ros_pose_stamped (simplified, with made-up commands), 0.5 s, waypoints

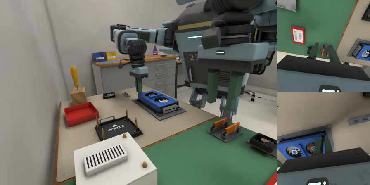R 428 -217 61, 0 0 -100, -35 -94 0, 8. L 578 176 146, 0 -1 -100, -35 -94 1, 33. Base. Camera 912 239 274, -69 -65 -32, -67 74 -6
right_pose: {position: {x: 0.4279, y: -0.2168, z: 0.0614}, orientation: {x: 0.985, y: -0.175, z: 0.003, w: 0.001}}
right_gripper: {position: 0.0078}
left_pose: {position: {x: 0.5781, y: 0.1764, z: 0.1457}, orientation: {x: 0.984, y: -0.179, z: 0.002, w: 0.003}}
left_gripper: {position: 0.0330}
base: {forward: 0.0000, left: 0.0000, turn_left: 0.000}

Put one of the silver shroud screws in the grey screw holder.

right_pose: {position: {x: 0.4232, y: -0.2391, z: 0.0786}, orientation: {x: 0.984, y: -0.175, z: 0.000, w: -0.001}}
right_gripper: {position: 0.0000}
left_pose: {position: {x: 0.5785, y: 0.1767, z: 0.1461}, orientation: {x: 0.984, y: -0.176, z: 0.001, w: 0.003}}
base: {forward: -0.0004, left: 0.0000, turn_left: 0.000}
